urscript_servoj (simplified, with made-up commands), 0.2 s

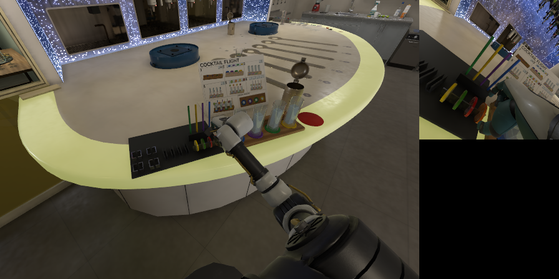R joints 14 35 103 19 -65 22, 541 -433 74, 25 -6 -97, 94 -23 25, 40, tips 15 9 124, 15 85 125, 6 44 74, -10 40 66, -21 39 60. Torso joints 405. Base. Head -35 41. Camera 64 -54 595, 60 -43 -67, -58 -81 0
servoj([0.2396, 0.6110, 1.7972, 0.3271, -1.1393, 0.3850])
rq_move(149)
set_thumb([0.015, 0.009, 0.124])
set_index([0.015, 0.085, 0.125])
set_middle([0.006, 0.044, 0.074])
set_ring([-0.010, 0.040, 0.066])
set_little([-0.021, 0.039, 0.060])
set_torso([0.405])
set_base([0.000, 0.000, 0.0000])
set_head([-0.6194, 0.7222])

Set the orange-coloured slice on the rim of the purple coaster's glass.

servoj([0.2174, 0.5890, 1.7646, 0.3053, -1.0873, 0.3751])
rq_move(145)
set_index([0.015, 0.086, 0.125])
set_base([0.000, 0.000, 0.0002])
set_head([-0.6174, 0.7217])
